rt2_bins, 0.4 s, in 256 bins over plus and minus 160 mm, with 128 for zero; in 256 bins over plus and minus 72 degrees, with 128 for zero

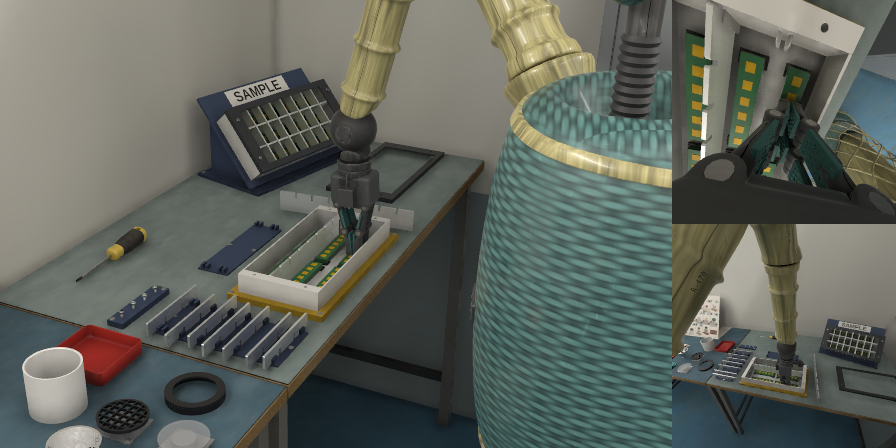R 440 -525 32, -6 1 -100, -97 22 6, 2. Base. Camera 185 1008 790, 17 -89 -42, -98 -20 2

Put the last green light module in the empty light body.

0 128 128 150 128 128 128 229 128 128 128
